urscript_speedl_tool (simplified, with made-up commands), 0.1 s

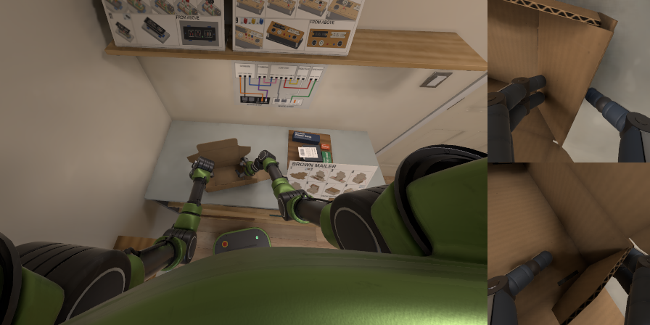R -37 939 466, -64 63 43, 27 -34 90, 54, tips 0 -29 143, 12 43 146, -12 43 147. L -232 908 382, 8 96 27, -93 17 -32, 47, tips 0 28 144, 12 -35 146, -12 -37 146. Base. Camera 965, 0 88 47, 100 0 0

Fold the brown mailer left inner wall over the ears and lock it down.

right: speedl(in_tool([0.000, 0.000, 0.000, 0.00, 0.00, 0.00]), a=5)
right: rq_move(137)
right: set_thumb([0.000, 0.000, 0.000])
right: set_index([0.000, 0.000, 0.000])
right: set_middle([0.000, 0.000, 0.000])
left: speedl(in_tool([-0.019, -0.015, 0.024, -0.12, -0.62, 0.32]), a=5)
left: rq_move(175)
left: set_thumb([0.000, 0.000, 0.000])
left: set_index([0.000, 0.016, 0.006])
left: set_middle([0.000, 0.015, 0.003])
set_base([0.000, 0.000, 0.00])
